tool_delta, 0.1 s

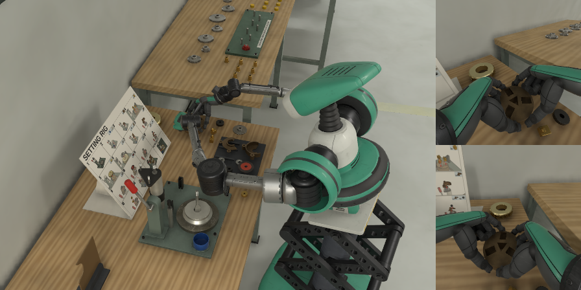R -82 1271 1545, -34 82 -45, -79 1 62, 54, tips 13 1 124, 14 93 125, 6 45 63, -10 43 55, -22 42 51. L -99 1272 1523, 35 82 44, 79 0 -62, 54, tips 13 0 125, 15 -94 126, 6 -45 63, -10 -43 56, -22 -42 51. Base. Camera 1321, 1 67 74, 100 -1 0

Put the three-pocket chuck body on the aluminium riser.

R536481487501500498485t506543494i504458495m500500500r500500500l500500500 L500521462501500499485t505460496i503539497m501500500r500499500l501501500 B500500500
